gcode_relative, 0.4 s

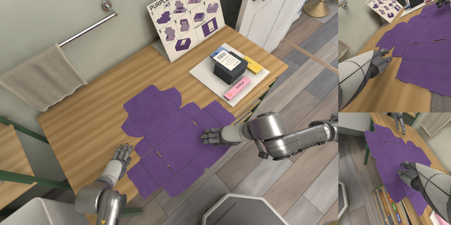R 431 -139 836, -11 -9 -99, 78 61 -14, 39, tips 30 105 101, 29 154 104, 5 166 110, -19 156 106. L 623 265 813, -3 -4 -100, -72 69 -1, 39, tips 31 -105 101, 29 -155 105, 5 -166 110, -19 -156 105. Base. Camera 365 145 1627, 40 -21 -89, -62 -78 -9

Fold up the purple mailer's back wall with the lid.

T1 G91 G1 X-57.0 Y45.8 Z-18.8 A1.2 B-2.0 C10.6 S38.7
T2 G91 G1 X65.5 Y34.4 Z-16.4 A-4.9 B-7.5 C-18.0 S39.1
